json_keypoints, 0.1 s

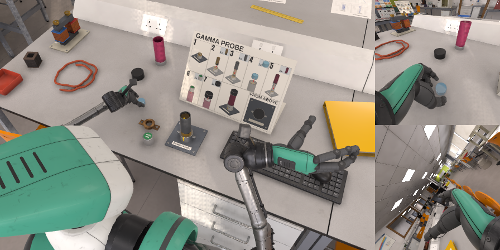R 391 -454 438, 83 -54 17, -56 -82 10, 96, tips 15 -12 123, 21 106 124, 4 106 125, -13 107 122, -28 104 102. L 639 256 26, 45 -35 -82, -62 -79 0, 31, tips 15 -14 125, 15 -78 125, 6 -43 74, -10 -40 66, -22 -39 59. Base. Camera -127 -353 1019, 56 28 -78, 41 -91 -4
{"right": {"points": [292.3, -389.5, 417.1, 423.7, -406.2, 432.1, 359.0, -501.8, 443.7], "thumb": [14.9, -12.0, 123.1], "index": [21.1, 105.6, 124.2], "middle": [3.9, 106.3, 125.3], "ring": [-12.6, 106.7, 121.6], "little": [-28.1, 104.4, 102.2]}, "left": {"points": [584.8, 298.9, 124.4, 623.2, 236.2, 26.2, 654.6, 276.4, 26.1], "thumb": [15.3, -14.5, 124.6], "index": [15.0, -77.8, 125.4], "middle": [6.4, -43.3, 73.8], "ring": [-9.8, -40.5, 66.1], "little": [-21.7, -39.3, 59.3]}, "base": [0.0, 0.0, 0.000]}

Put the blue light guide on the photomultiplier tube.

{"right": {"points": [292.2, -389.5, 417.1, 423.6, -406.2, 432.2, 358.9, -501.8, 443.8]}, "left": {"points": [588.0, 295.9, 118.1, 627.1, 233.9, 19.9, 657.5, 272.9, 19.8], "thumb": [15.3, -16.0, 124.1], "index": [15.0, -74.3, 124.9], "middle": [6.5, -43.2, 73.6], "ring": [-9.8, -40.4, 65.4], "little": [-21.5, -39.3, 59.4]}, "base": [0.1, -0.1, 0.000]}
